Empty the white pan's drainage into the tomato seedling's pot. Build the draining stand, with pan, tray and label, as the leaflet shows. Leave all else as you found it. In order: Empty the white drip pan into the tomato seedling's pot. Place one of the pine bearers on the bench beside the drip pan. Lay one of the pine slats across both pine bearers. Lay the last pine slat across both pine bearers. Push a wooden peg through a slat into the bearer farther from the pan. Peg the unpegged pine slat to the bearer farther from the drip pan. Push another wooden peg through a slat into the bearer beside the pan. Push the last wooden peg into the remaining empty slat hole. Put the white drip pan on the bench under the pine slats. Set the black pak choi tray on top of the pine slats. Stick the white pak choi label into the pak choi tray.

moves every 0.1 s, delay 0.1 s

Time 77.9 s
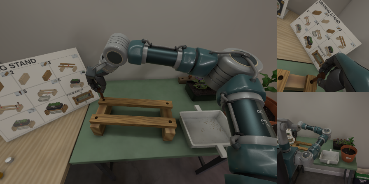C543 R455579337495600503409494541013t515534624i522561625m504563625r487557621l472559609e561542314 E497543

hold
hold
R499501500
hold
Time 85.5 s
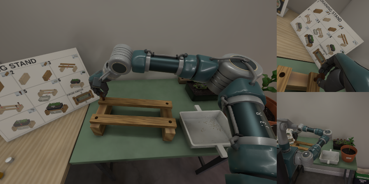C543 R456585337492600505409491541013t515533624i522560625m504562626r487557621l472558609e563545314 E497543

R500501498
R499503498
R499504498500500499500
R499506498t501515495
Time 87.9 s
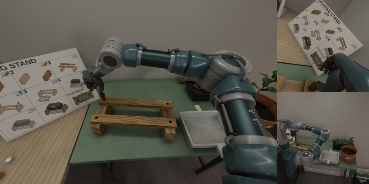C543 R451582340494600506409492541029t515525624i522569625m503570626r487570621l472572609e557544315 E497543

hold
hold
R499502499
R499504499
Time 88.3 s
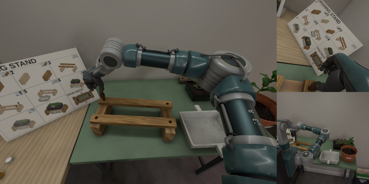C543 R451582340494600506409492541030t515525625i521569625m503570626r487570621l472572609e557544315 E497543

R499506499
R499508499
R499511499t501499500
R499512500
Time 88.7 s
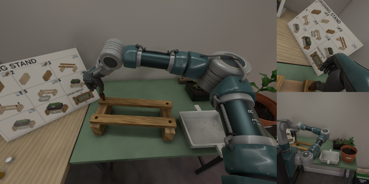C543 R450583340493600506409491541028t515526624i521569625m503570626r487570621l472572609e557544316 E497543

R499514500t500497500e502503500
R499515500t499496500e502504500
R499517500
R499519500t498495501
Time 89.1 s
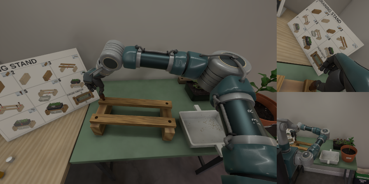C543 R450583341493600506409492541028t516527623i521569625m503570626r487570621l472572609e556544316 E497543

R499521500t498495502
R500523500
R500525501t498494503
R499501502t498493503
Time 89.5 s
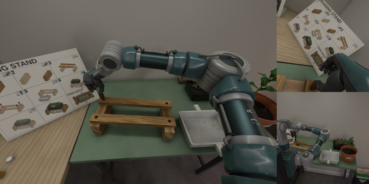C543 R450584341493600506409492541027t516527622i521569625m503570626r487570621l472572609e556544317 E497543

Rt499493503
Rt500498501
Rt501503499
hold
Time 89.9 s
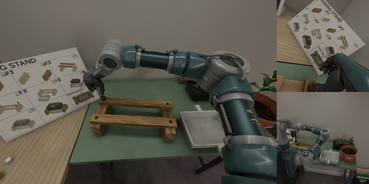C543 R450584340494600505409492541034t514520626i521569625m503570626r487570621l472572609e557544315 E497543

hold
R499492499t500501500
R499486499
R499487499
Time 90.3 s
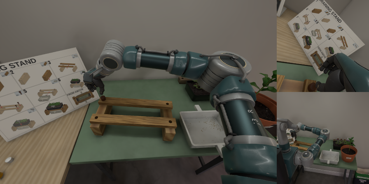C543 R451583340494600506409492541031t515524624i521569625m503570626r487570621l472572609e557544315 E497543

hold
hold
hold
hold
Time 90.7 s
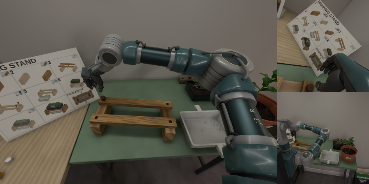C543 R451580340494600506409492541030t515524625i521569625m503570626r487570621l472572609e557542315 E497543

R499504498
R499509498500501500500
R499512498
R499512498
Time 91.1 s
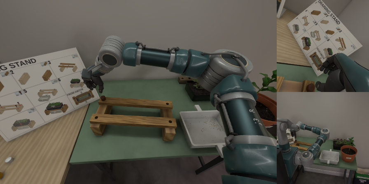C543 R450581340494600506409492541030t515524625i521569625m503570626r487570621l472572609e557543315 E497543

R499512499
R499511499
R499507499
hold
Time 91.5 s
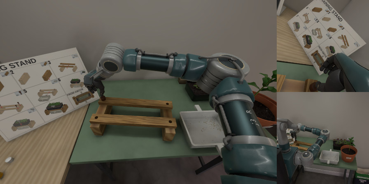C543 R450586340494600506409492541030t515524625i521569625m503570626r487570621l472572609e557546316 E497543

hold
R499500499
R499502499e500499500
R499505499
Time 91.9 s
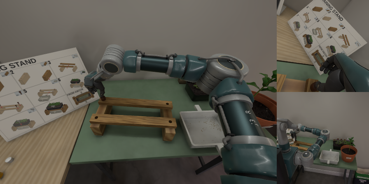C543 R450587340493600506409492541030t515524625i521569625m503570626r487570621l472572609e557546316 E497543

R499507499
R499509499
R499512500
R500513500t500498500
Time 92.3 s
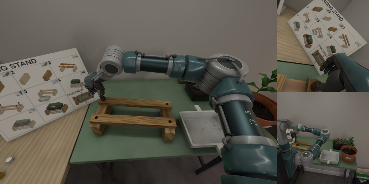C543 R450588340493600506409491541029t515526624i521569625m503570626r487570621l472572609e557546316 E497543

R500515500
R500517500
R499519500t500497501
R499521500t500496502
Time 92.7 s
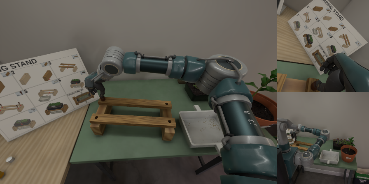C543 R450588341493600506409491541028t515527623i521569625m503570626r487570621l472572609e556547317 E497543

R499523500
R499526500t500495502
R499528501t501494503
R499501502t501493503
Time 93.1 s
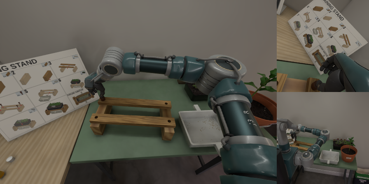C543 R450588341493600506409491541027t514527623i521569625m503570626r487570621l472572609e555547317 E497543

R499501502
Rt501492502
Rt501500500
hold
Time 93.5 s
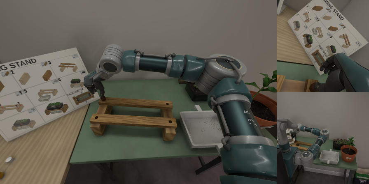C543 R450587340494600505409493542033t515522625i521569625m503570626r487570621l472572609e556546316 E497543

hold
R499496498t500500499
R499489498
R499488499
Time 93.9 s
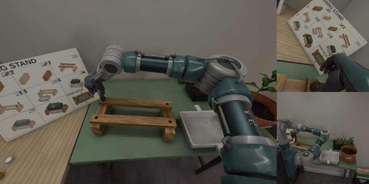C543 R450587340494600505409492541031t515523625i521569625m503570626r487570621l472572609e556546316 E497543

Rt500501500
hold
hold
R501491499t500498500i500503500m501502499r500502500l500502500
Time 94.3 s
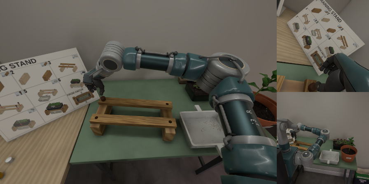C543 R450584340493600506409492541031t515524624i521569625m503570626r487570621l472572609e557545315 E497543

R505483501500501500500
R519481508500505500500m500501500e514490495
R534488515500509500500e525493492
R545496519499512500500e534497489
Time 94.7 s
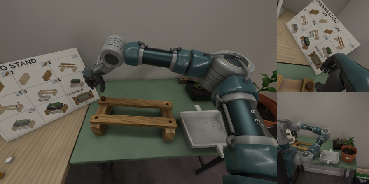C543 R454579341494600506410492544035t515522624i521572625m504571625r487572621l472574609e559543315 E497543

R549503521499513500500
R550505522500514499500
R550506522500514499500
R550505521500513499500
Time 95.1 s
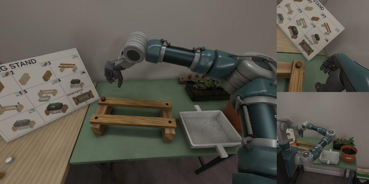C543 R473579350494600506420492559035t515522624i521572625m504571625r487572621l472574609e574543309 E497543

R550505522499513500500e529505484
R550505522499514500500e527502483
R550505522500514499500
R550505521500514499500
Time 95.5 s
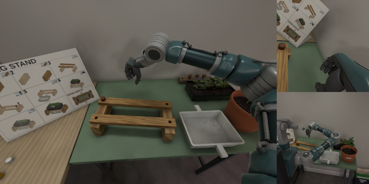C543 R494581360495600506433493574035t515522624i521572625m504571625r487572621l472574609e586545303 E497543

R549505521500513499500
R550505522500513500500
R550505522500513500500e516503486
R550505522500514500500
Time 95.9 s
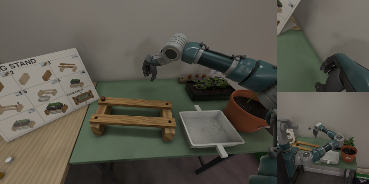C543 R514584369497600506448493585035t515522624i521572625m504571625r487572621l472574609e595547297 E497543

R549504522500514499500
R550505521499514499500
R550505521500513499500
R550505521500513500500
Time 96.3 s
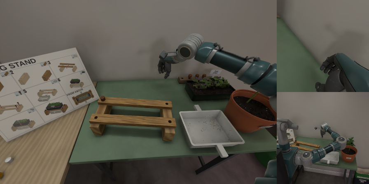C543 R535585379498600506466494594035t515522624i521572625m504571625r487572621l472574609e599548292 E497543

R550505522500514500500e504501496
R550505522500514500500
R549504522500513499500
R550506521500513499500
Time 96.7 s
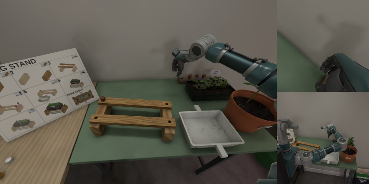C543 R556588388499600506484494599035t515522624i521572625m504571625r487572621l472574609e601550290 E497543

R549505521500514500500
R548507520500513500500
R543511518500512499500e492502508
R529516512501508499500
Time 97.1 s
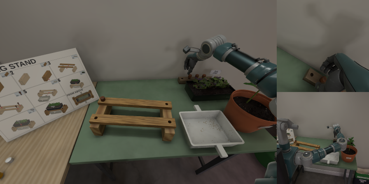C543 R577591397499600505503495600035t515522624i521572625m504571625r487572621l472574609e600552292 E497543

R513517505501504499500
R503512500
R500505499
hold
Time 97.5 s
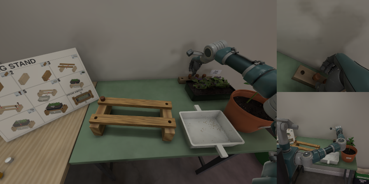C543 R585597401500600505511495599035t515522624i521572625m504571625r487572621l472574609e599553293 E497543

hold
hold
hold
R499498498
